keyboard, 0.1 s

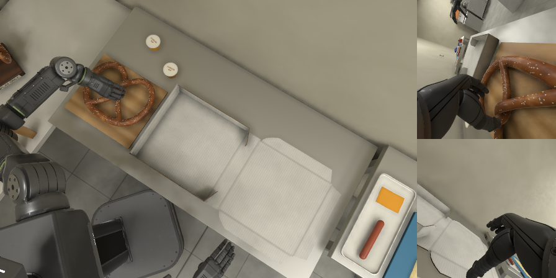R 31 993 -153, 41 79 46, 53 -62 58, 81, tips 13 -10 103, 18 89 104, 3 90 105, -11 90 102, -24 88 86. L -351 1080 404, 27 91 31, -76 0 65, 53, tips 12 -7 105, 18 -73 106, 3 -73 105, -10 -73 102, -24 -75 91. Base. Camera 1153, 0 98 20, 100 0 0

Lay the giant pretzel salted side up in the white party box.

L> d1 f15 s1
